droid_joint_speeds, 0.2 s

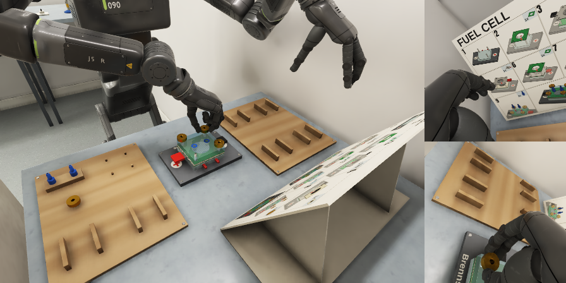R joints 84 24 -103 92 90 -38 -11, 448 36 60, 0 1 -100, 23 97 1, 17, tips 14 30 124, 24 62 126, 6 62 125, -10 40 60, -21 40 54. L joints 66 23 -37 82 25 -100 44, 618 225 235, 0 -1 -100, -94 -33 0, 96, tips 15 12 123, 21 -106 124, 4 -106 125, -13 -107 122, -28 -105 102. Torso joints 356. Base. Camera 889 -249 446, -63 45 -64, 56 83 3

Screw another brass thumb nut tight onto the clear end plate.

[0.15, 0.01, -0.23, 0.43, -1.57, -0.03, 2.45, 0.98, 0.000, 0.000, 0.000, 0.000, 0.000, 0.000, 0.000, 0.000, 0.000, 0.004, 0.005, -0.007, -0.001, 0.002, -0.007, 0.00, 0.00, 0.00, 0.00, 0.00, 0.00, 0.00, 0.00, 0.000, 0.000, 0.000, 0.000, 0.000, 0.000, 0.000, 0.000, 0.000, 0.000, 0.000, 0.000, 0.000, 0.000, 0.000, 0.000, 0.000, 0.000, 0.00]
